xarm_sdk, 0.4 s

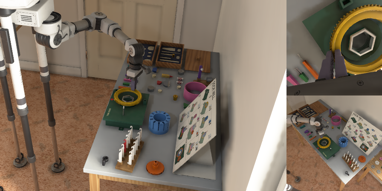R 667 59 99, -1 -9 -100, -25 -96 9, 5. Base. Camera 937 -1577 1272, -10 80 -59, 98 17 5
arm.set_servo_cartesian([666.7, 59.1, 99.2, 174.9, -0.5, -14.4])
arm.set_gripper_position(42)
base.move(0.0, 0.0, 0.0)

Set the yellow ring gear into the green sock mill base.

arm.set_servo_cartesian([666.7, 59.1, 89.4, 174.6, -0.5, -14.4])
arm.set_gripper_position(4)
base.move(-0.1, 0.0, 0.0)
